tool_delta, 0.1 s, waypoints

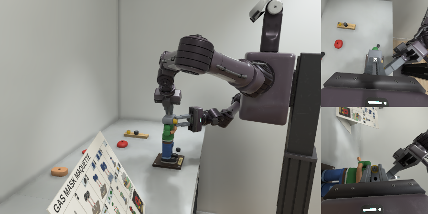R 86 325 1139, -88 0 -47, 0 -100 0, 21. L 49 288 1171, 12 82 56, 98 1 -21, 9. Base. Camera 536, 1 22 97, 100 -3 0

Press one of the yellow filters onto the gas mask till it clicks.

R499500500501499500479 L500500500499501500491 B501500500
